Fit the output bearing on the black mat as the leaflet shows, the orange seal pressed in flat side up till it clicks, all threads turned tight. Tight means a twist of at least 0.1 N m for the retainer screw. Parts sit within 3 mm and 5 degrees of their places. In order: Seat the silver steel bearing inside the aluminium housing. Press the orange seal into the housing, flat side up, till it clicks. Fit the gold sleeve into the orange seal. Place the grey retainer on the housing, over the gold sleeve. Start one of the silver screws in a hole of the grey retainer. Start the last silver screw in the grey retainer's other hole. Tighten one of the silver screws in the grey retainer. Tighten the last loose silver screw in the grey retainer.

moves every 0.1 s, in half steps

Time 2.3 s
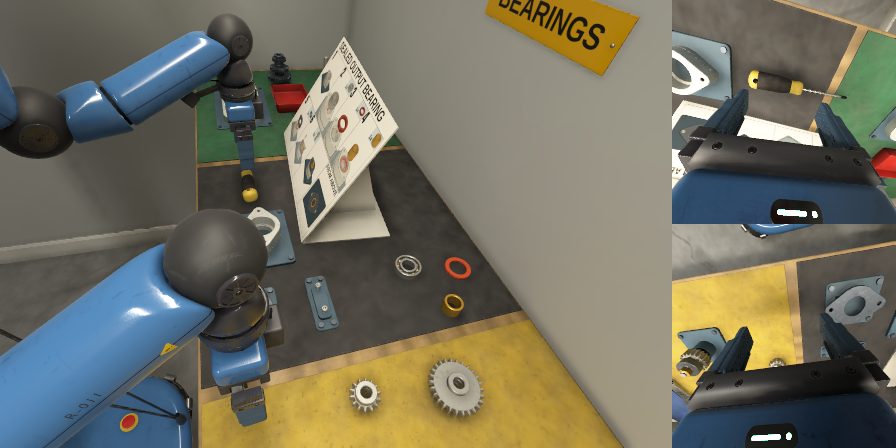C545 R481611291500600500468500595094e420575245 L458611408500600500468500595094e398570359

R500500500500500500474 L500500500500500500466
R492500498 L493500492
R482498495 L484498483
R462498492 L466498465
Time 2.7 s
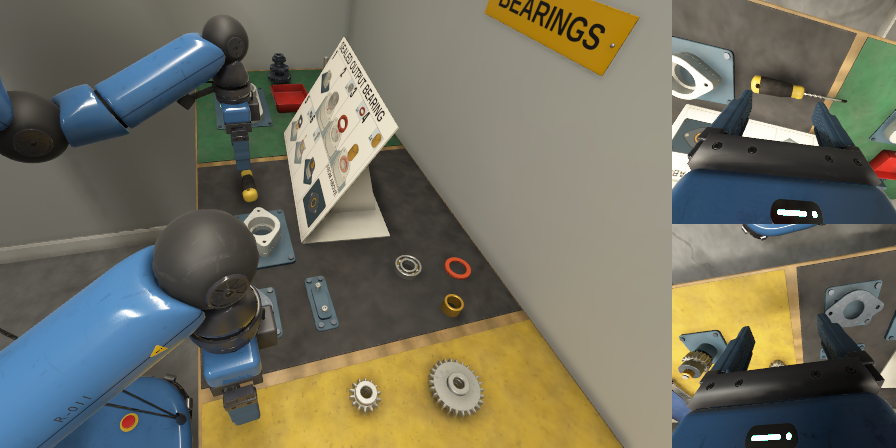C545 R479611290500600500468500595081e418576244 L456611406500600500468500595077e396571357

R439500487 L448498444
R427502485500498500500 L433500430
R425502484 L428500425
R438502486 L426500424
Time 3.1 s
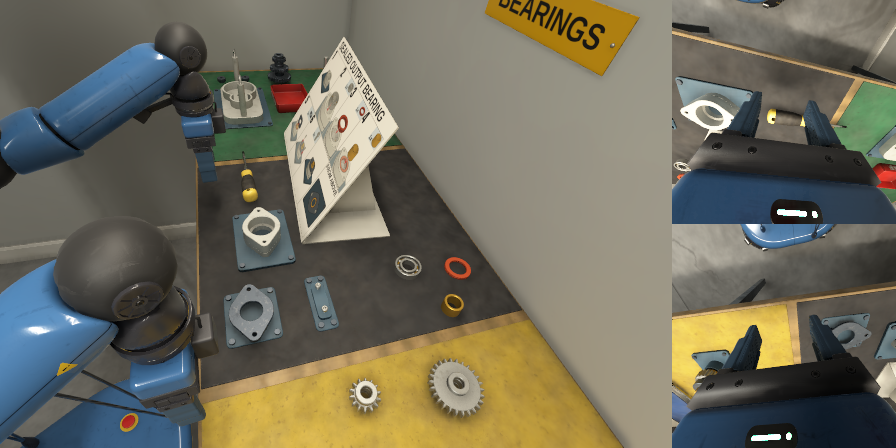C545 R463612287500600500467500594068e408578237 L441611390500600500468500595060e383576346

R460502491 L428500425
R482502495 L431502424
R496502500 L433504425
L430502426
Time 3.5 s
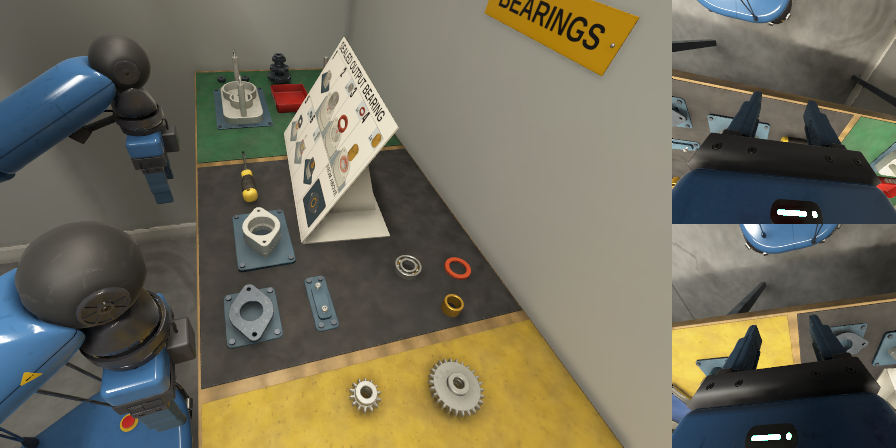C545 R459612286500600500467500595068e404578234 L425611373500600501468500595060e364578332

L428502425
L427502422
L429502423
L432502427
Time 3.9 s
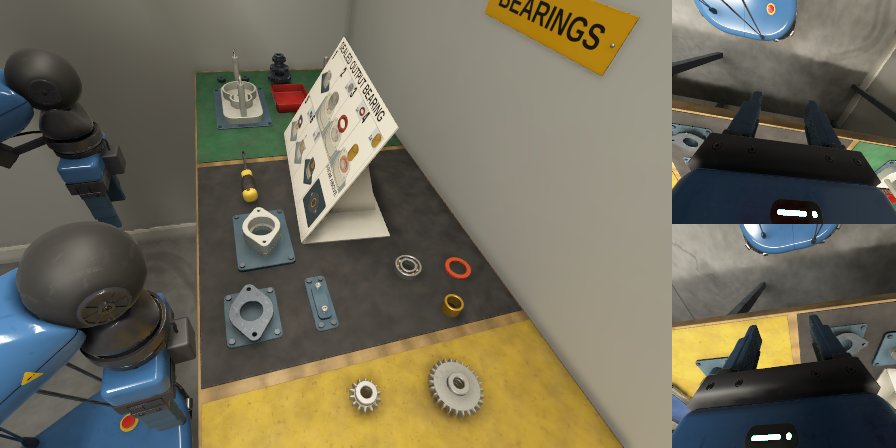C545 R459612286500600500467500595068e404578234 L409612356500600501468500595060e343573321

L434502431
L447500446
L465500464
L481500479
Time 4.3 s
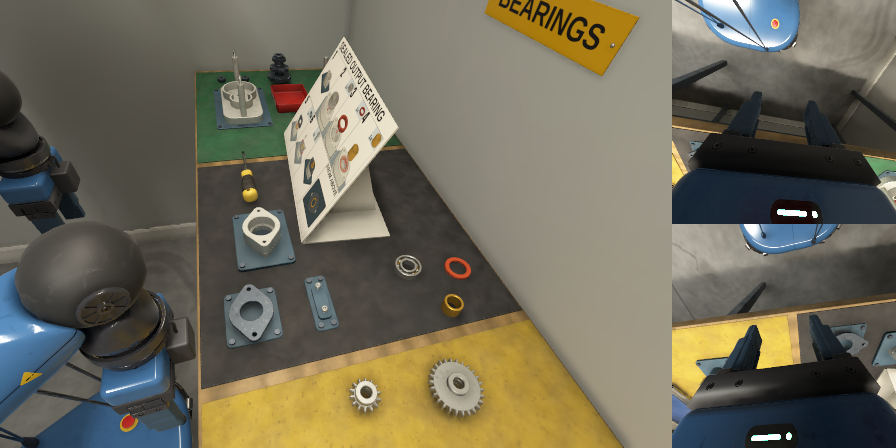C545 R459612286500600500467500595068e404578234 L399612345500600500468500595060e325565320

hold
hold
hold
hold
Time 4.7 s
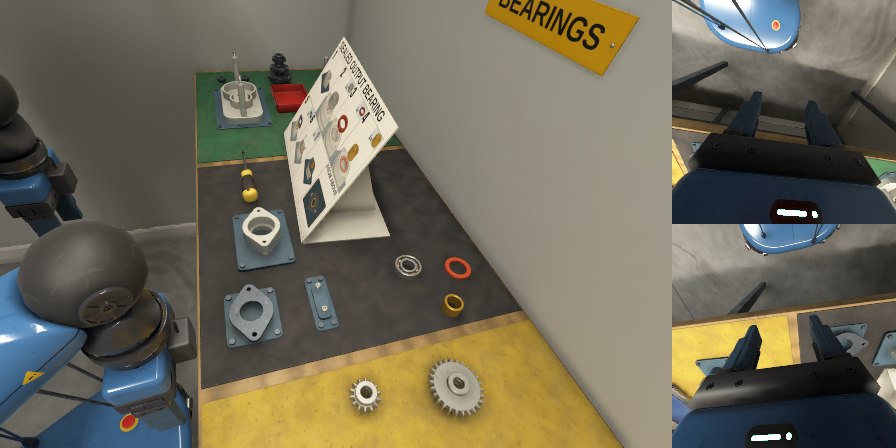C545 R459612286500600500467500595068e404578234 L399612345500600500468500595060e324564320

L498500499 B502501502
B507503508
B514507516
B521510523
